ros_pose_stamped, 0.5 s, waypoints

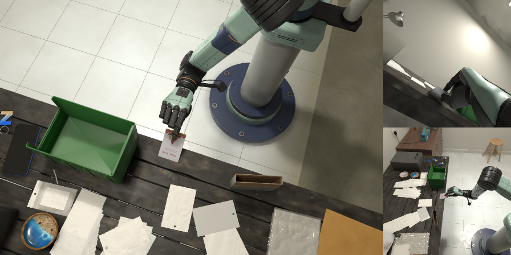R 240 574 34, -1 88 -47, -1 47 88, 0, tips 15 37 124, 16 55 126, 6 43 74, -10 40 66, -21 39 60. Camera 123 855 902, 8 -34 -94, -95 -32 3
pose: {position: {x: 0.2396, y: 0.5741, z: 0.0343}, orientation: {x: 0.006, y: -0.856, z: -0.517, w: 0.003}}
gripper: {position: 0.0000}
thumb: {thumb_x: 0.0153, thumb_y: 0.0367, thumb_z: 0.1243}
index: {index_x: 0.0164, index_y: 0.0555, index_z: 0.1258}
middle: {middle_x: 0.0060, middle_y: 0.0433, middle_z: 0.0739}
ring: {ring_x: -0.0097, ring_y: 0.0400, ring_z: 0.0659}
little: {little_x: -0.0214, little_y: 0.0393, little_z: 0.0596}

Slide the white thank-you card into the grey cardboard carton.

pose: {position: {x: 0.2395, y: 0.5750, z: 0.0564}, orientation: {x: 0.007, y: -0.859, z: -0.513, w: 0.002}}
thumb: {thumb_x: 0.0154, thumb_y: 0.0448, thumb_z: 0.1248}
index: {index_x: 0.0175, index_y: 0.0471, index_z: 0.1249}
middle: {middle_x: 0.0060, middle_y: 0.0436, middle_z: 0.0744}
ring: {ring_x: -0.0097, ring_y: 0.0400, ring_z: 0.0658}
little: {little_x: -0.0212, little_y: 0.0394, little_z: 0.0596}
